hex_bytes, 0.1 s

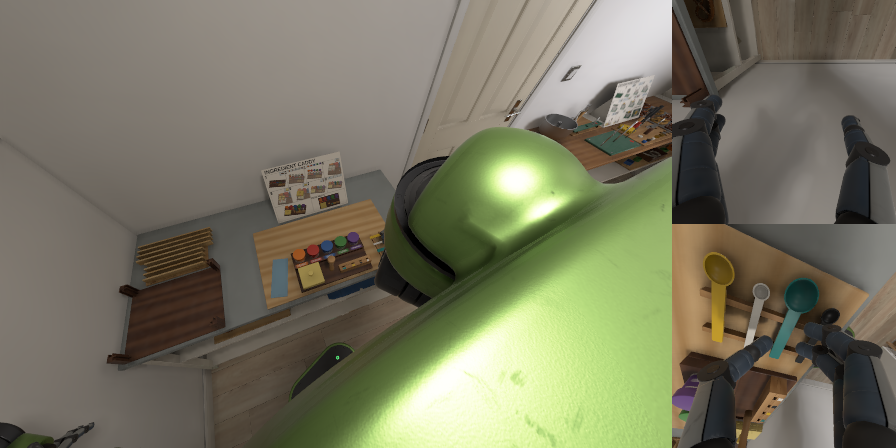R 258 970 550, -12 99 -11, 73 2 -68, 28, tips 0 -21 145, 12 30 147, -12 20 146. L -640 787 -178, -14 99 2, 25 6 -97, 126, tips 0 75 145, 12 -74 147, -12 -74 147. Base. Head -45 55. Camera 1030, 0 82 57, 100 0 0

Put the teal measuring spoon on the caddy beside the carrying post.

80380F8308257FF7FAC5F800800800800800800800800800800800800800800800000800800800800800800800800800800800800800800
